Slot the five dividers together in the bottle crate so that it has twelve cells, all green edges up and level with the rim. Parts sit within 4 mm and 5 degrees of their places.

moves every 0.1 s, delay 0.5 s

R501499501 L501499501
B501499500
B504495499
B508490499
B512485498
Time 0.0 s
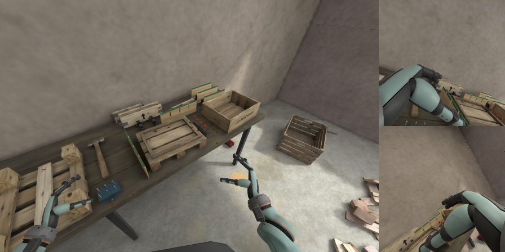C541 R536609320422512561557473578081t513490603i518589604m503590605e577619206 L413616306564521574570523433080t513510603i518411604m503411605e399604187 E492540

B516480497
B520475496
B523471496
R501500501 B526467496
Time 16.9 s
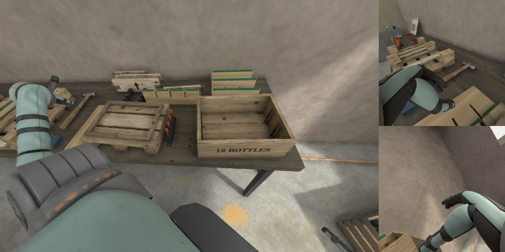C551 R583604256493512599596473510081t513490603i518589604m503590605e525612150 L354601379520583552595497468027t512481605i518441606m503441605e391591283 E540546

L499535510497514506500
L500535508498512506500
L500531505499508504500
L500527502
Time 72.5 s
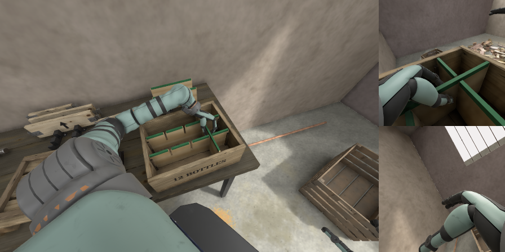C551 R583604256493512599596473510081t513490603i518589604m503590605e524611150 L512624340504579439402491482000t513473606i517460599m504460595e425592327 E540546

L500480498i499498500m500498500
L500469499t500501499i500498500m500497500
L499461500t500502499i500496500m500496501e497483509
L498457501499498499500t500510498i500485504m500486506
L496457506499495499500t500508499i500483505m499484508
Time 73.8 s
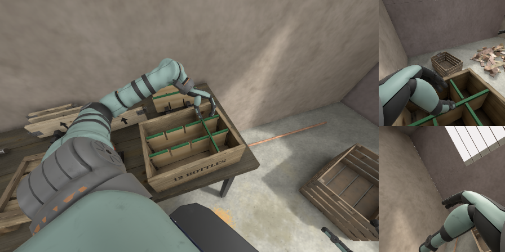C551 R583605256493512599596473510081t513490603i518589604m503590605e524611150 L508599348516579441407492463029t513483604i518441605m504440604e416577330 E540546

L483498526501481500500
L483498525500482500500
L484498525500481500500
L484498526501481500500
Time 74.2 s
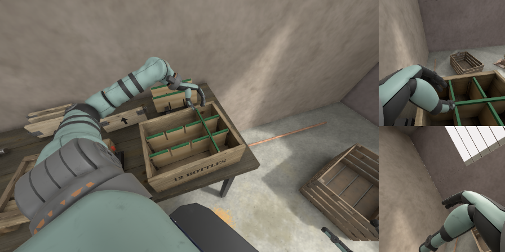C551 R583605256493512599596473510081t513490603i518589604m503590605e525611150 L502598359531579447420492441029t513482605i518440606m504440605e411575327 E540546

L484498526501481500500
L484498525501481500500e496498497
L484499525501482500500
L484499525500482500500
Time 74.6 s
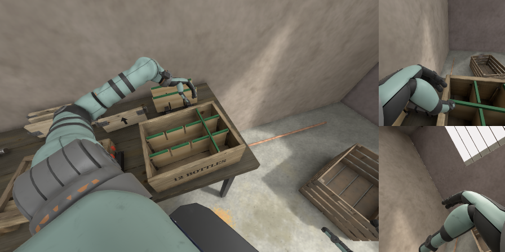C551 R583605256493512599596473510081t513490603i518589604m503590605e524611150 L494598372545579458439492421029t513482604i518440606m504440605e406573324 E540546

L484498526500481500500
L484498526501481501500
L485499525501481501500
L486501524501482500500
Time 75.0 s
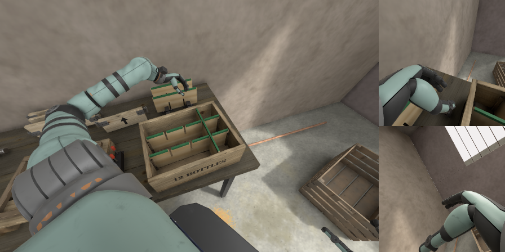C551 R583604256493512599596473510081t513490603i518589604m503590605e524611150 L487598385555579473465492407029t513482604i518440606m504440605e403571323 E540546

L491511520501485500500
L496521515500489500500
L500522508500494500500
L503517502
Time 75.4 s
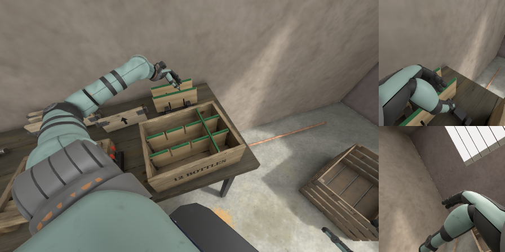C551 R583604256493512599596473510081t513490603i518589604m503590605e524611150 L480598398561579489493492401029t513482604i518440606m504440605e403569323 E540546

L503508499501499501500
hold
hold
hold
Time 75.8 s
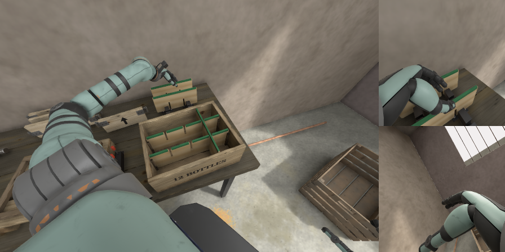C551 R583604256493512599596473510081t513490603i518589604m503590605e524611150 L476604408562579504515492401029t513482604i518440606m504440605e406572325 E540546

hold
L500505499
L500512498
L500518499
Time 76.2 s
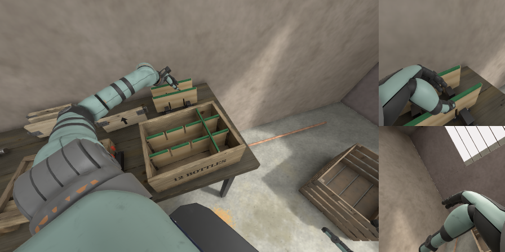C551 R583604256493512599596473510081t513490603i518589604m503590605e524611150 L477609409561579505518493402029t513482604i518440606m504440605e408575325 E540546

L499521500
L500521500500500499500
L499520501
L500517500
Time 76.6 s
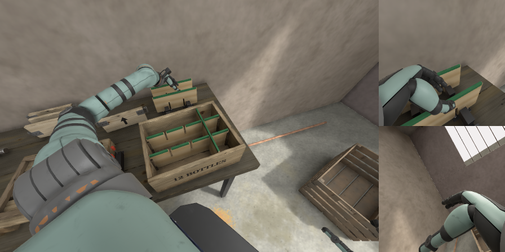C551 R583604256493512599596473510081t513490603i518589604m503590605e524611150 L477611409561579505518493402029t513482604i518440606m504440605e408576325 E540546

L500513500
L500506499
hold
L500498499
